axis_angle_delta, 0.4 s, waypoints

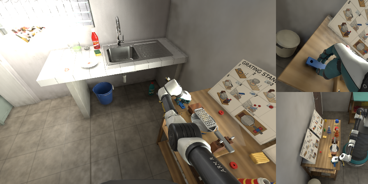R 636 -306 16, 2 -3 -100, 30 -95 4, 18, tips 14 27 125, 24 59 126, 7 61 125, -10 40 60, -21 40 55. Base. Head -1 43. Camera 91 -3 657, 71 -1 -70, -1 -100 0

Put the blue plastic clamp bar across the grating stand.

position: -0.4 0.1 3.9; rotation: 0.09 1.00 0.03 0.9; gripper: 0.4; thumb: 0.3 2.6 -0.8; index: -0.3 -1.3 -0.5; middle: -0.1 -0.9 -0.4; ring: 0.0 0.1 -0.3; little: 0.0 0.1 -0.2
base: 0.0 0.0 0.0
